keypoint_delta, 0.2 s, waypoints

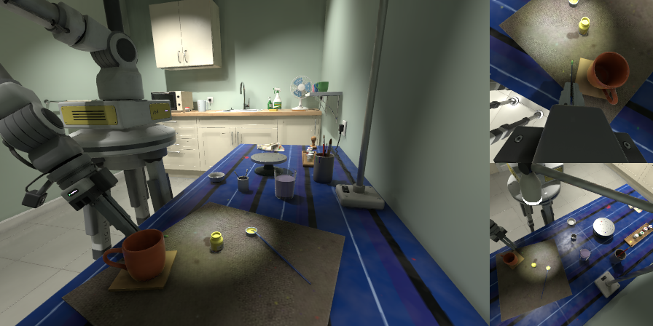R -229 252 381, 49 87 8, 18 0 -98, 4. Camera 302, -1 28 96, 100 2 0

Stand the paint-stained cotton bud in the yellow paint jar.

R538472499455518503460519514
